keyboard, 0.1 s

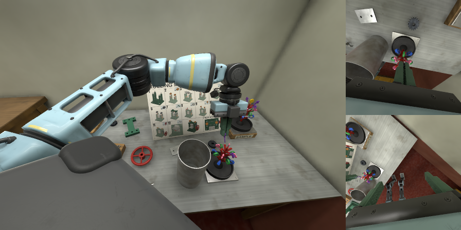R 462 138 113, 0 100 0, 81 0 -59, 110. L 198 341 291, 4 94 -34, 100 -1 8, 3. Base. Head 36 41. Camera 522, 0 66 75, 100 0 0

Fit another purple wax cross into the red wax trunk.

L> f2 s1 i1 x3
